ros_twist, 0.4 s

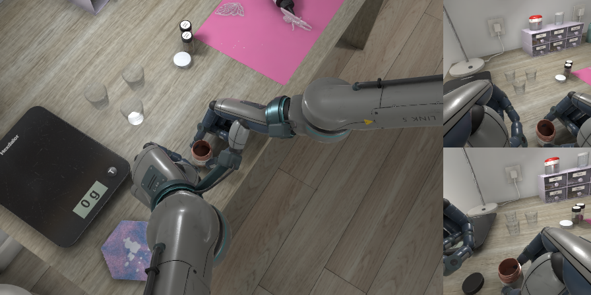R 675 130 19, -1 76 -65, 100 3 2, 11, tips 15 22 122, 16 63 122, 7 32 70, -8 29 65, -17 31 57. L 660 176 65, 18 -46 -87, -94 -35 -1, 0, tips 17 -40 104, 20 -52 102, 7 -34 79, -8 -30 71, -17 -31 63. Camera 392 276 745, 34 -22 -92, -59 -81 -2

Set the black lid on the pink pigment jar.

right_twist: {linear: {x: 0.000, y: 0.000, z: 0.000}, angular: {x: 0.00, y: 0.00, z: 0.00}}
right_gripper: {position: 0.000}
right_thumb: {thumb_x: 0.000, thumb_y: 0.000, thumb_z: 0.000}
right_index: {index_x: 0.000, index_y: 0.000, index_z: 0.000}
right_middle: {middle_x: 0.000, middle_y: 0.000, middle_z: 0.000}
right_ring: {ring_x: 0.000, ring_y: 0.000, ring_z: 0.000}
right_little: {little_x: 0.000, little_y: 0.000, little_z: 0.000}
left_twist: {linear: {x: -0.003, y: 0.011, z: -0.005}, angular: {x: 0.00, y: 0.00, z: -0.02}}
left_gripper: {position: 0.000}
left_thumb: {thumb_x: -0.002, thumb_y: 0.000, thumb_z: 0.002}
left_index: {index_x: 0.000, index_y: -0.006, index_z: 0.003}
left_middle: {middle_x: 0.000, middle_y: 0.000, middle_z: 0.000}
left_ring: {ring_x: 0.000, ring_y: 0.000, ring_z: 0.000}
left_little: {little_x: 0.000, little_y: 0.000, little_z: 0.000}
